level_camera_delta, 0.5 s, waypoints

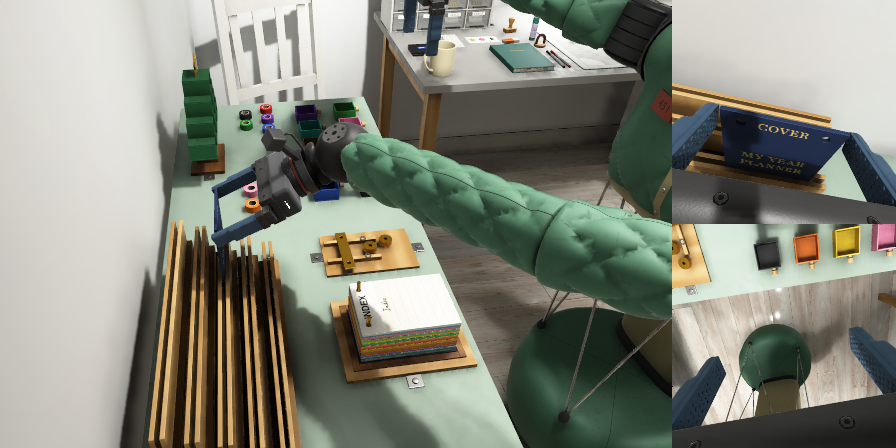R 159 371 1025, 0 100 0, -24 0 97, 110. L -168 514 672, -89 42 -15, -17 0 99, 110. Camera 684, 1 62 78, 100 -1 0

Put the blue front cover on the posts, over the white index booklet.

R500500500500500500500 L500502500500500500490
